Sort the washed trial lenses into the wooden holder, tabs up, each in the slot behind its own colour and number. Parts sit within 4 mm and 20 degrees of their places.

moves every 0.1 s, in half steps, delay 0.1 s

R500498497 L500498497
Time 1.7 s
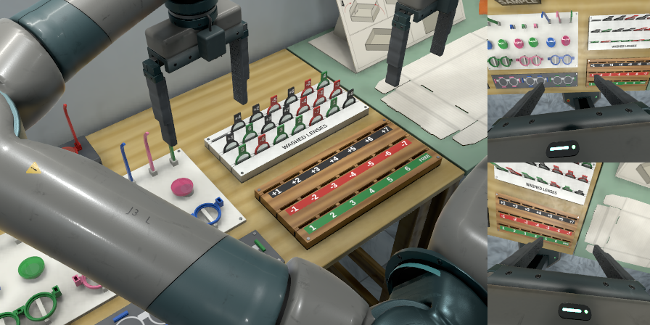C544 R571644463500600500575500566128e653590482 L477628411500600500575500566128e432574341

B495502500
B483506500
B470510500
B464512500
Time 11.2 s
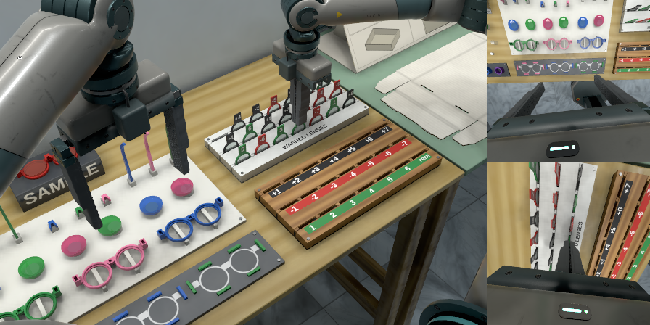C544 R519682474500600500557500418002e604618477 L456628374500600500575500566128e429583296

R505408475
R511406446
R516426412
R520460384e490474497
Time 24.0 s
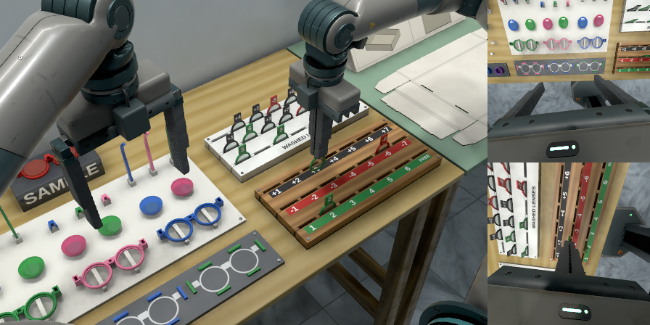C544 R523671428500600501557500418002e593610475 L456628374500600500575500566128e429583297

R470524379
R477532403
R487540434
R494542466
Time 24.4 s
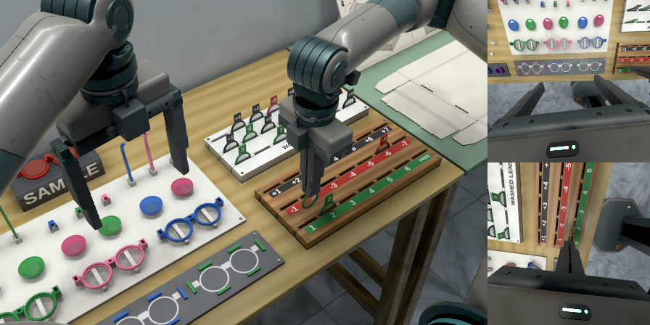C544 R518677411500600500557500418002e579612470 L456628373500600500575500566128e429583297

R499542486
R501538496
R501534498
R503526500
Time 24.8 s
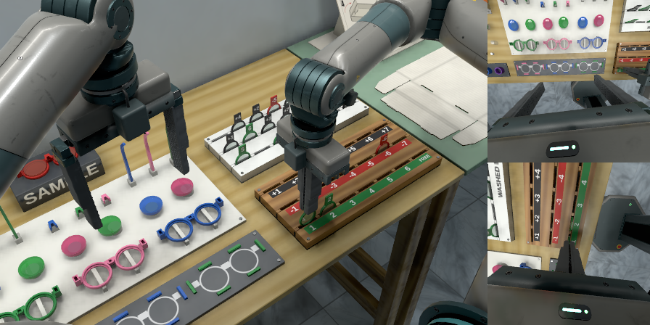C544 R518683410500600500557500418002e578617469 L456628374500600500575500566128e429583297

hold
hold
R503500500
hold
hold
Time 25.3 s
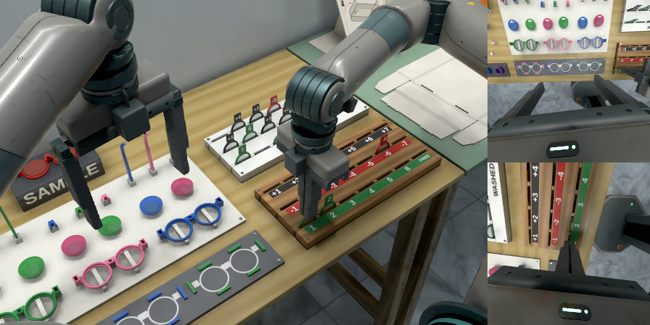C544 R518684410500600500557500418002e578618470 L456628373500600500575500566128e429583297

R501500498500500500524
hold
hold
R503498500
R503486500
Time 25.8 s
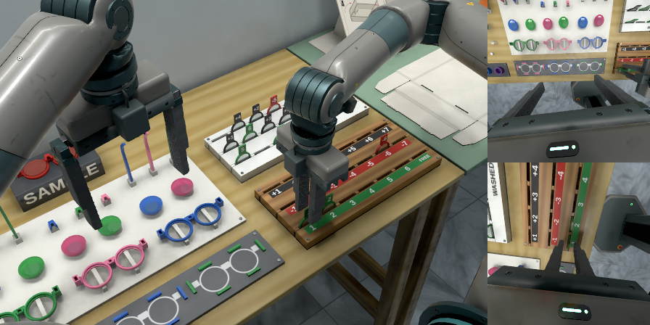C544 R518685409500600500557500418026e578618469 L456628373500600500575500566128e429583297

R502466501e502476501
R493444515e506458502
R478430536
R458436564
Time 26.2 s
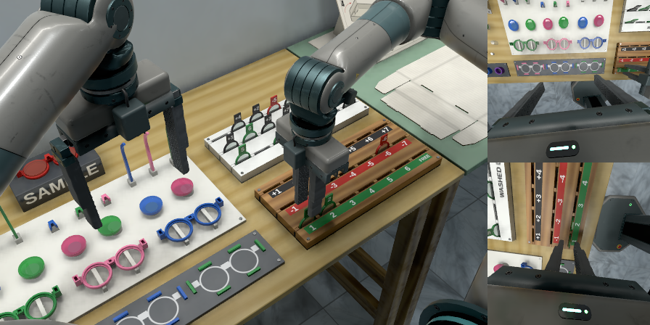C544 R516676413500600500557500418026e578613470 L456628373500600500575500566128e429583297

R440452585
R430472600
R426486608
R425490609
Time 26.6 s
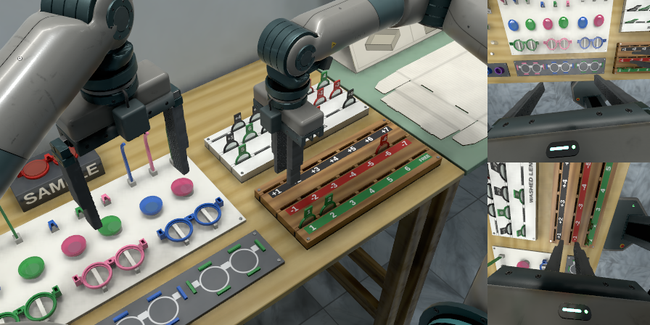C544 R506672427501600499557499418026e579610470 L456628374500600500575500566128e429583297

R425490609
R426498608
R428510606
R440534588
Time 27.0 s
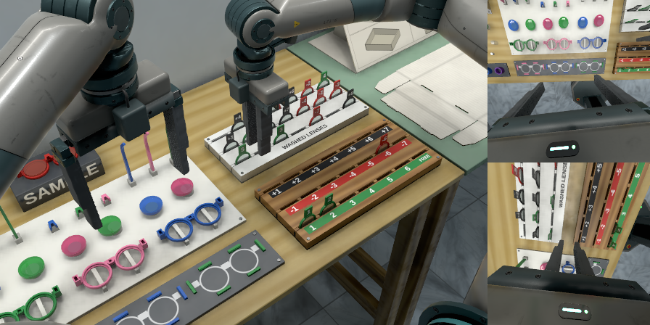C544 R493671444501600499557499418026e575610468 L456628373500600500575500566128e429583297

R460560561
R479572532
R494568513
R499548504
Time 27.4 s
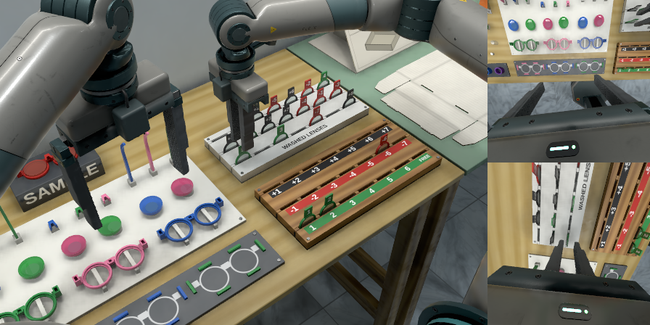C544 R488681452501600500557499418026e572616467 L456628373500600500575500566128e429583297

hold
hold
hold
hold
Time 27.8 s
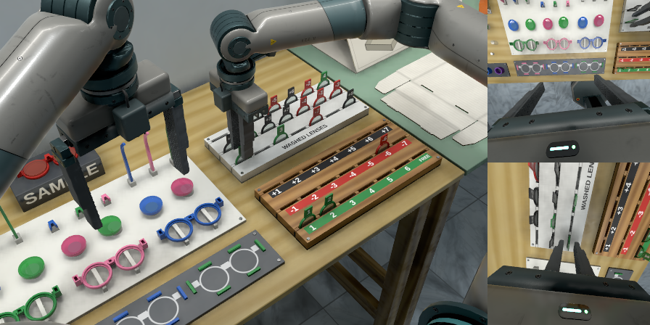C544 R488685453500600500557500418026e572618467 L456628373500600500575500566128e429583297

R503498500500500500474
hold
hold
hold
R503494500
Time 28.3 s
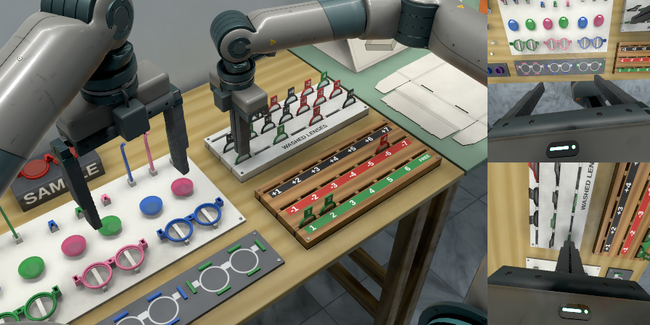C544 R488685453500600500557500418002e572618467 L456628373500600500575500566128e429583297

R503476500
R506450499
R518418497
R538402492
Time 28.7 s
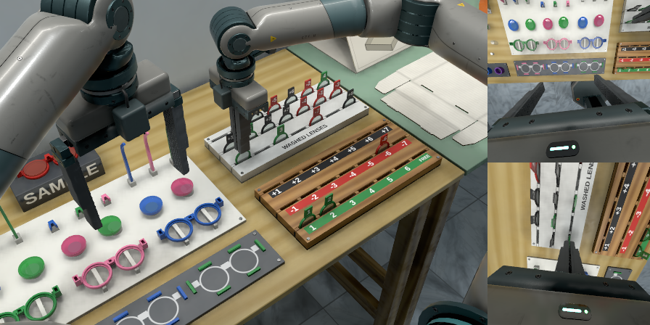C544 R488680453500600500557500418002e572615467 L456628374500600500575500566128e429583297

R572412485e556448523
R604440477
R628472474
R639496473
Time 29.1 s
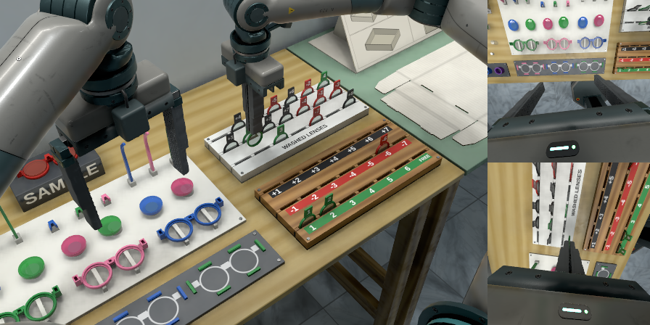C544 R499667450499600501557501418002e584608472 L456628373500600500575500566128e429583297

R642508472
R642514472
R644514471
R644516471
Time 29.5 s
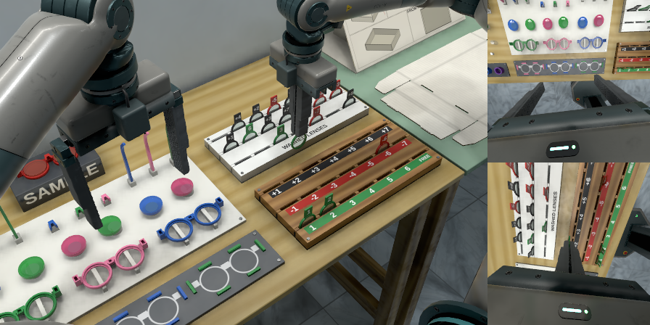C544 R525669445499600501557501418002e604609477 L456628374500600500575500566128e429583297

R644516471
R641520471
R632524472e612516502
R620532474e603516497
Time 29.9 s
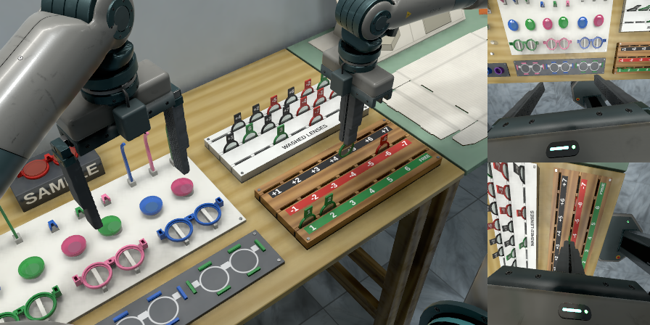C544 R545671441499600500557501418002e623612478 L456628374500600500575500566128e429583297

R588540482
R556546486
R526546493
R511540496
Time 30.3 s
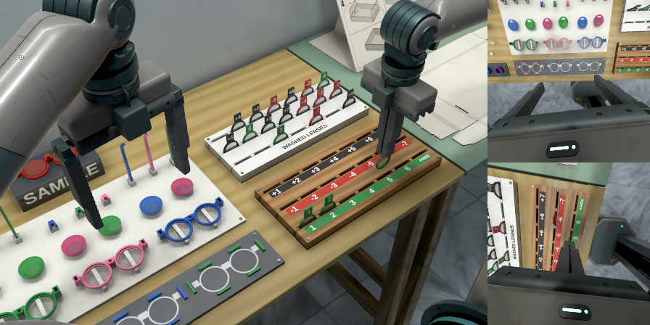C544 R558678438500600500557500418002e634615478 L456628374500600500575500566128e429583297

R503536497
R501530498
R501520498
R501510498
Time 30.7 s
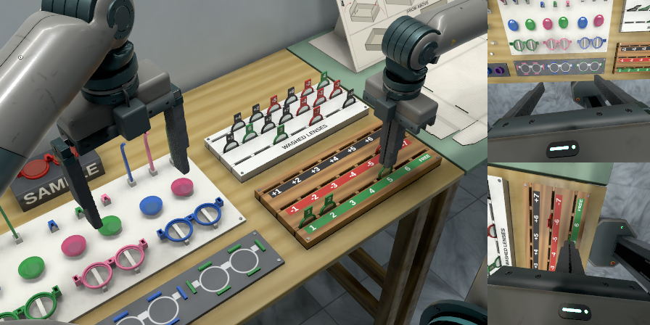C544 R559684438500600500557500418002e634618477 L456628374500600500575500566128e429583297

hold
hold
R501500498500500500524
hold
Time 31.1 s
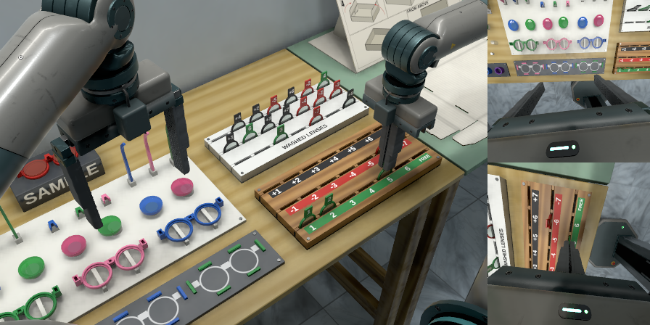C544 R559684438500600500557500418002e634619477 L456628374500600500575500566128e429583297

hold
hold
R501494498
R500476500
R497456503
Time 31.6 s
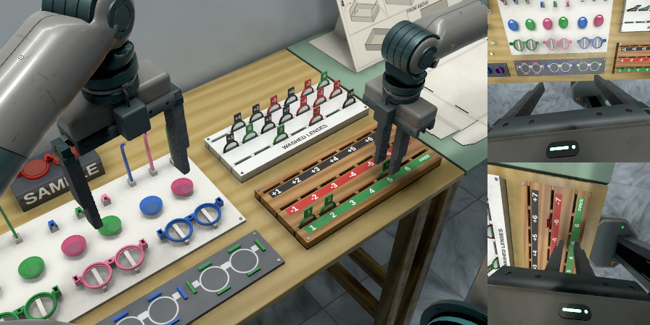C544 R559684438500600500557500418026e634618477 L456628374500600500575500566128e429583297

R484436523
R467430546
R448444576e477470502
R434464593e466482503
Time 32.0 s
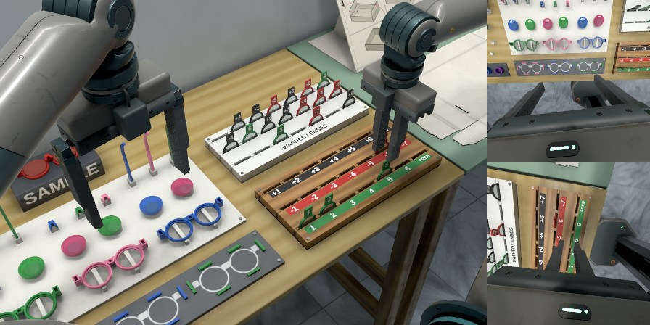C544 R556675443500600500557500418026e632613478 L456628374500600500575500566128e429583297

R427480603e456490503
R425488607e453496503
R425490609e446498502
R424492611e442498501
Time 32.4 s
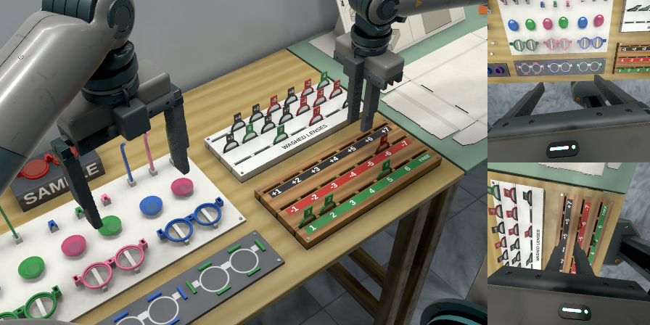C544 R544671460501600499557499418026e625612478 L456628374500600500575500566128e429583297

R425502607
R431520599
R449546574
R469566547
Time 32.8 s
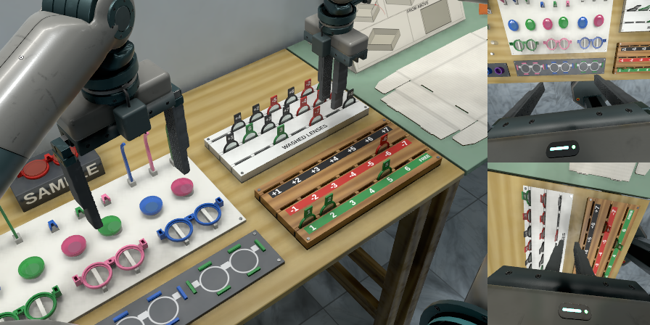C544 R532672477501600499557499418026e616613478 L456628374500600500575500566128e429583297

R488570521
R496560507
R502538501
hold
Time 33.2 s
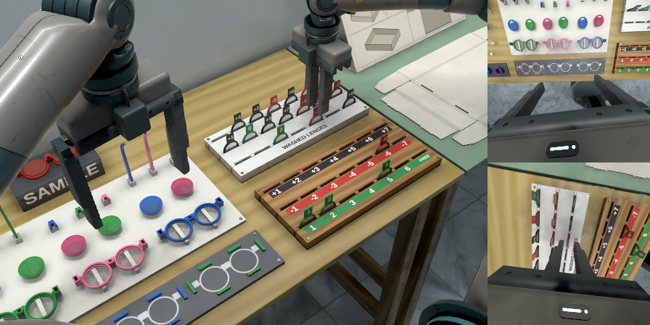C544 R529683481500600499557499418026e614618478 L456628374500600500575500566128e429583297

hold
R501500498
hold
hold
R501498498500500500474
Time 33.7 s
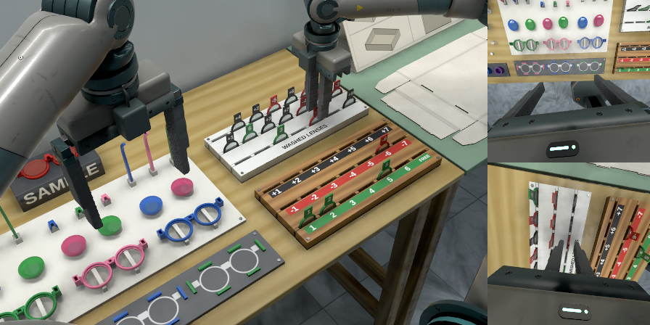C544 R529685481500600500557500418026e614619478 L456628374500600500575500566128e429583297

hold
hold
hold
R501486498
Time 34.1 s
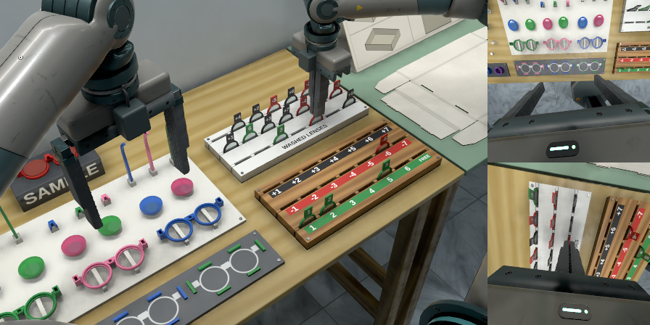C544 R529685481500600500557500418002e614619478 L456628374500600500575500566128e429583297

R501464498
R505434497
R516408493
R544406482
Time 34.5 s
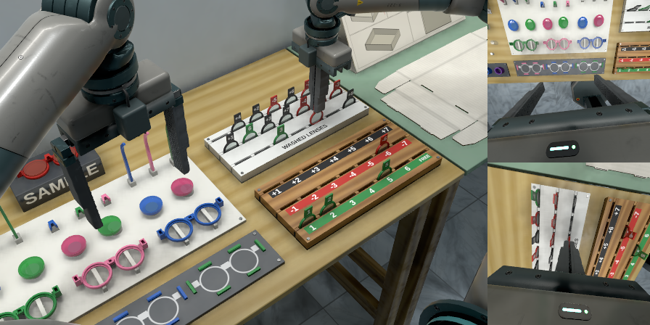C544 R529678481500600500557500418002e615615478 L456628374500600500575500566128e429583297

R576428467
R605462457500500500500e595482498
R623492451e609496494
R629510448e618502489
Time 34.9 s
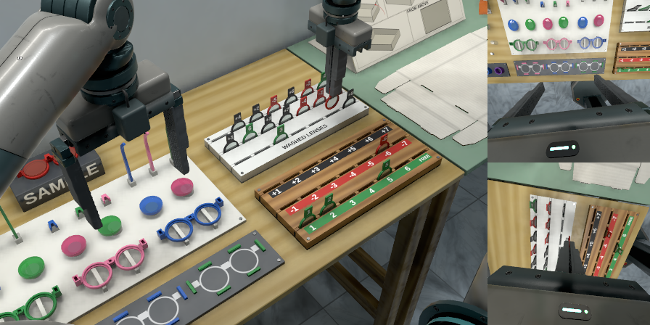C544 R541668476499600501557501418002e629611478 L456628374500600500575500566128e429583297

R630522446
R623528449
R615536452
R592542461
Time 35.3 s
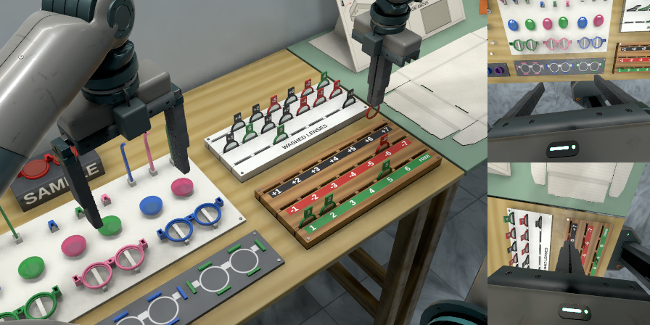C544 R564672467499600501557501418002e649613475 L456628374500600500575500566128e429583297

R560546474
R533546486
R514542493
R505538497
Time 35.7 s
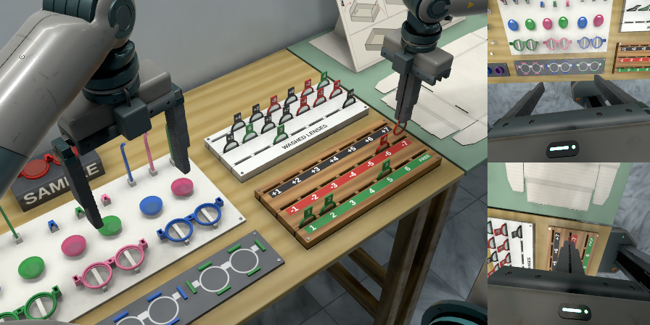C544 R572680464500600500557500418002e656616472 L456628374500600500575500566128e429583297

R503534497
R500526497
hold
hold
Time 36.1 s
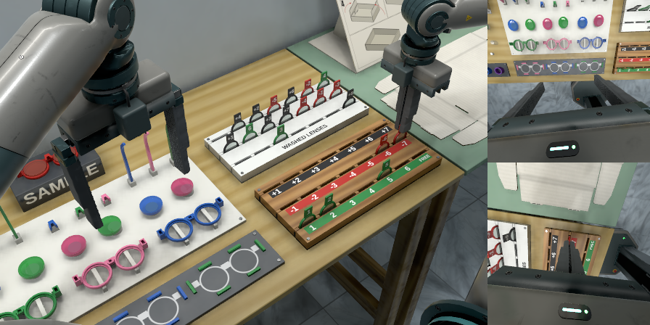C544 R572684464500600500557500418002e657618472 L456628374500600500575500566128e429583297

R501500498
hold
hold
R501500498500500500524
hold
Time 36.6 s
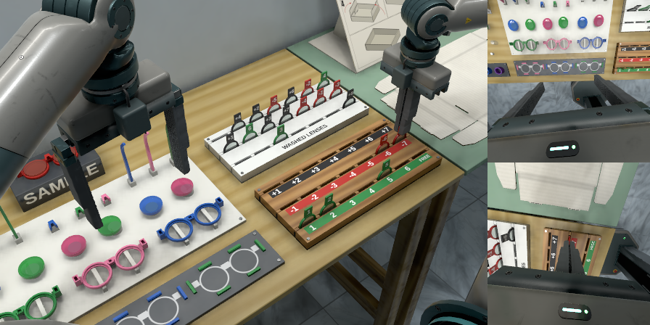C544 R572685464500600500557500418026e657618472 L456628374500600500575500566128e429583297

hold
hold
R501486498
R500468500
R491446511
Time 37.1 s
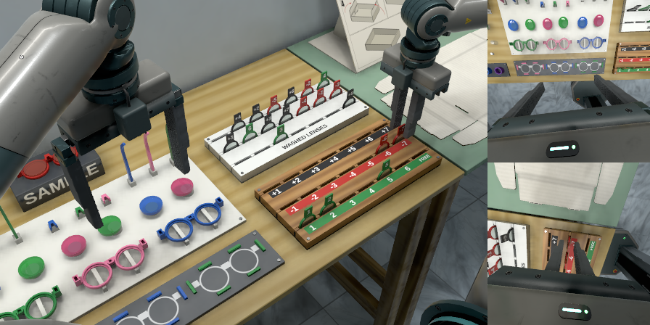C544 R572684464500600500557500418026e657618472 L456628374500600500575500566128e429583297

R477432531
R458434557e454470514 Le499502502
R443450578
R434466593
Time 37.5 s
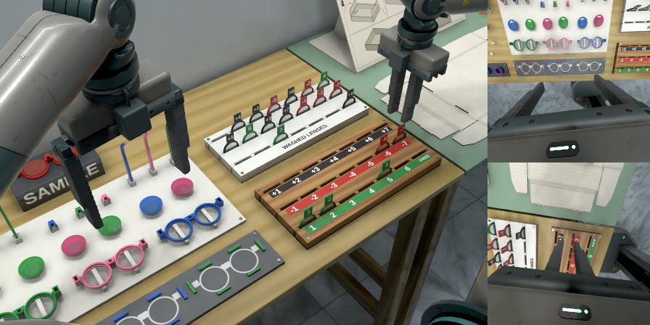C544 R566673472500600500557500418026e651614474 L456628374500600500575500566128e429583297

R428480599
R427494601
R430512598
R442536579
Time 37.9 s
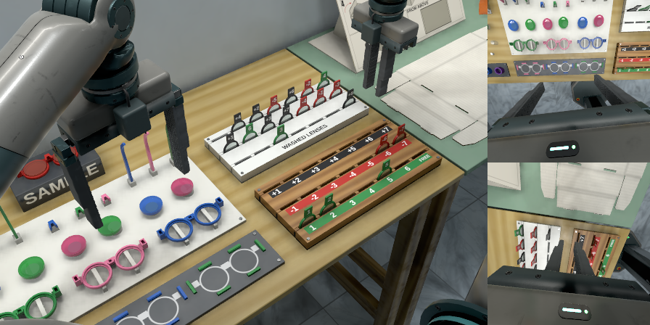C544 R556671486500600499557499418026e639613477 L456628374500600500575500566128e429583297

R461558553
R480568527
R493562512
R497544503e494516501
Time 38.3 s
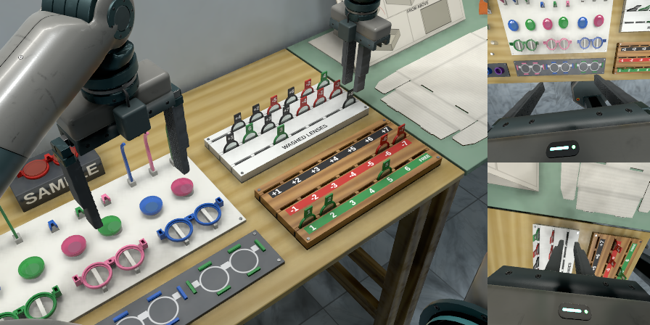C544 R550681495500600499557499418026e633618478 L456628374500600500575500566128e429583297

hold
R501508498
hold
hold
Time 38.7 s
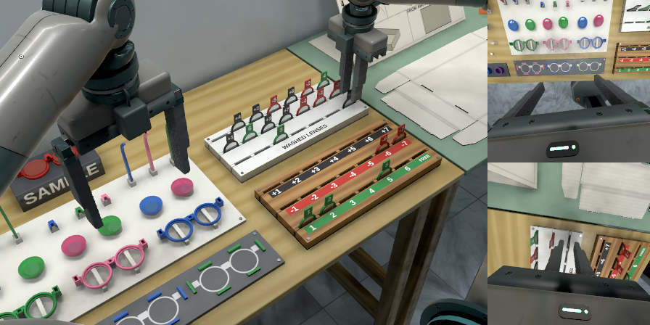C544 R549684495500600500557500418026e633618478 L456628374500600500575500566128e428583297

hold
R501498498500500500474
hold
hold
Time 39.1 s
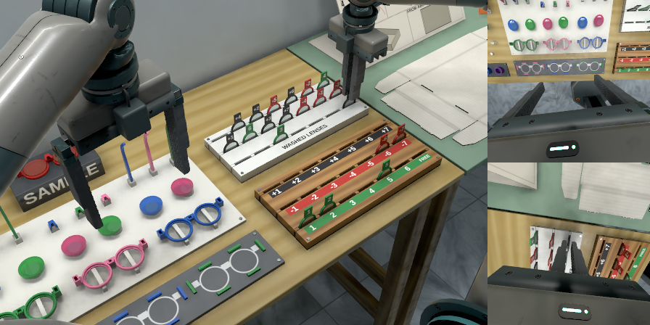C544 R550685496500600500557500418002e633618478 L456628374500600500575500566128e428583297

hold
R500486497
R500464497
R499434492
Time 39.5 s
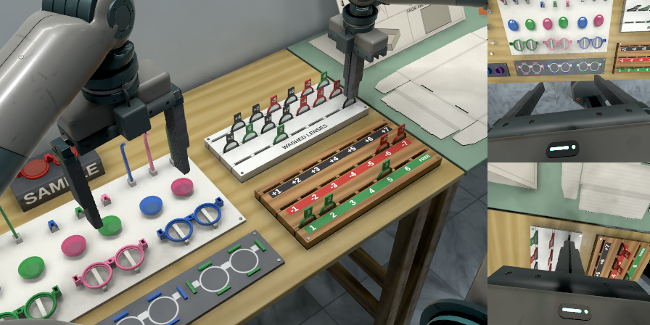C544 R549683495500600500557500418002e633618478 L456628374500600499575500566128e428583297

R498408480
R493408452
R486432416
R482470387
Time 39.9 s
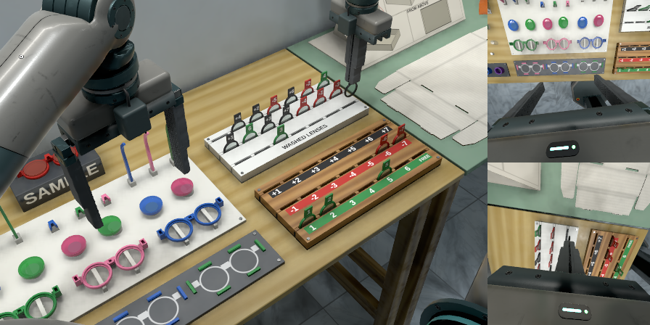C544 R548669489500600500557501418002e633612478 L456628374500600499575500566128e428583297

R479502371e480496502
R479522371
R481536378
R485544402
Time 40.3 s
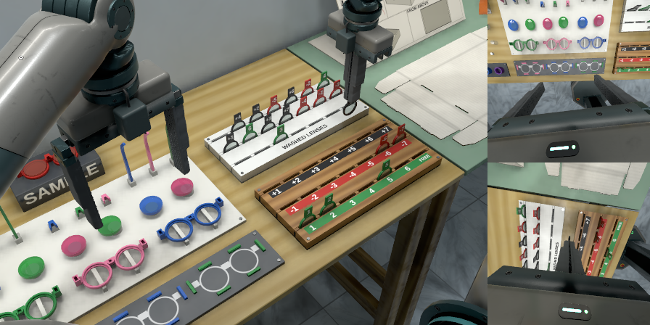C544 R545671469500600501557501418002e629612478 L456628374500600500575500566128e429583297

R489548434
R495548465
R500544484
R501538493
